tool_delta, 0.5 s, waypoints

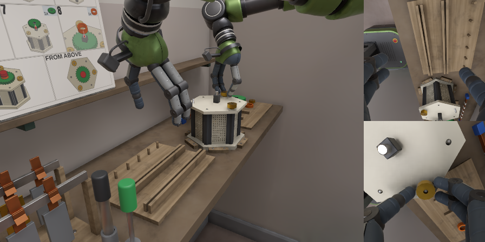R 134 210 793, -2 100 3, -50 -4 86, 26, tips 0 -21 145, 12 21 147, -12 22 147. L -48 149 449, 15 98 15, -72 0 69, 99, tips 0 59 146, 12 -58 147, -12 -57 147. Base. Camera 351, -1 36 93, 100 3 0

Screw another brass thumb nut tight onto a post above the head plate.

R497502500501504354504t500498501i500500500m500501500 L500500500500500500501t500500500i500500500m500500500 B500500500
